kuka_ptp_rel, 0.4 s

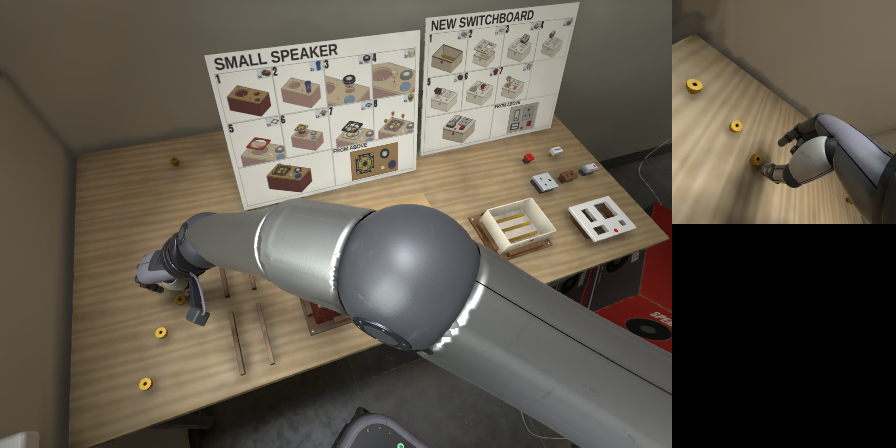R joints 109 -9 -3 65 67 -20 -80, 643 -44 65, 0 0 -100, 86 50 0, 18, tips 12 18 105, 13 61 105, 5 37 62, -8 34 56. Torso joints 817. Base. Camera 346 -8 630, 23 -47 -85, -82 -57 9

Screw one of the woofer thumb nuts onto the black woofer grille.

PTP_REL {A1 -2.06, A2 0.55, A3 0.65, A4 -1.41, A5 0.10, A6 0.88, A7 -0.99}
GRIP(18.3)
